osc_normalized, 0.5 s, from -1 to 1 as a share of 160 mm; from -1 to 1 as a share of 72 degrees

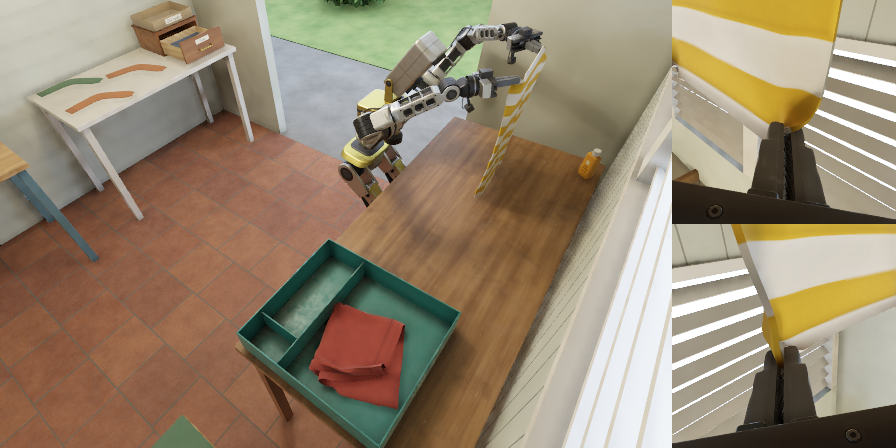R 530 -118 547, 76 65 8, -64 76 -14, 3. L 523 134 545, 77 -63 8, 62 77 14, 3. Base. Camera 813 -1368 1180, -44 51 -74, 79 61 -5

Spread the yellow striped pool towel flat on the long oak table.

[0.263, -0.001, 0.013, 0.040, -0.043, -0.072, 0.99, 0.274, -0.018, 0.018, -0.041, -0.049, 0.064, 1.00, 0.000, 0.000, 0.000]
